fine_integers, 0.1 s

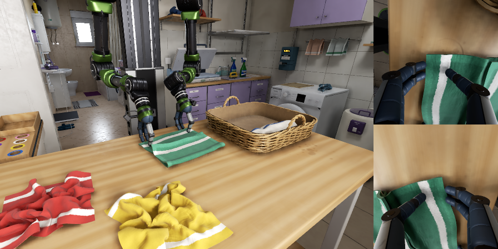R 382 -165 899, 4 0 -100, -100 -4 -4, 37, tips 0 -28 145, 12 27 146, -12 27 146. L 340 43 898, 5 1 -100, 98 18 5, 38, tips 0 28 146, 12 -27 146, -12 -27 147. Base. Camera 1112 -398 1263, -80 47 -36, 51 86 0
38237,-16489,89945,-22454,21523,-405,3743,0,-2801,14537,1151,2650,14621,-1152,2655,14643,34032,4325,89849,19920,23900,565,3769,0,2793,14557,1152,-2673,14648,-1152,-2700,14674,0,0,0

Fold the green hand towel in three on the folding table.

38133,-16516,89725,-22452,21524,-435,3827,0,-2807,14517,1152,2736,14620,-1152,2802,14713,34040,4312,89640,19918,23902,571,3742,0,2799,14562,1151,-2708,14658,-1151,-2672,14619,7,-9,-1
